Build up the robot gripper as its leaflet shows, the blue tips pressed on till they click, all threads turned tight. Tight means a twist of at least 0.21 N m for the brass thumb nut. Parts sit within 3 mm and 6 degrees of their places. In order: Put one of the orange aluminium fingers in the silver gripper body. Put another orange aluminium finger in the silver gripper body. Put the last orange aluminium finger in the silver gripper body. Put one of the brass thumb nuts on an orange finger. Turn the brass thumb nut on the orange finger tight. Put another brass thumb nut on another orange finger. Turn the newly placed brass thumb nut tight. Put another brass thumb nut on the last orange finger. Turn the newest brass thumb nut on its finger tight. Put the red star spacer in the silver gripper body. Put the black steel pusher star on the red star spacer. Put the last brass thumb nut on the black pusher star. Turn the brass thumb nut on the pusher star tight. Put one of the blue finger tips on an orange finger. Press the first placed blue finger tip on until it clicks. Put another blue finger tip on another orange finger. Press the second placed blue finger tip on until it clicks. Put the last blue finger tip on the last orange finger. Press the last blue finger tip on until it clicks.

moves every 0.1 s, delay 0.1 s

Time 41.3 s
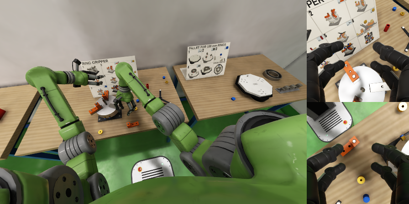C557 R457643327485593466408499538044t518470647i518530647m482531646r482470647e515592289 L414611366533565569590500457045t518531647i518469647m482469647r482531647e429609266

R503509495492515505500
R504509494492515505500
R504509494492516505500
R504509494492516506500
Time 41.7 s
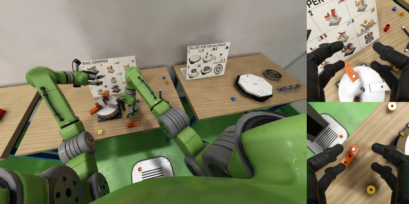C557 R457647325473588460417500556044t518470647i518530647m482531646r482470647e521596287 L414611366533565569590500457045t518531647i518469647m482469647r482531647e429609266

R504509495493516507500
R504509494494515507500
R504509494494515508500
R504510494494516508500
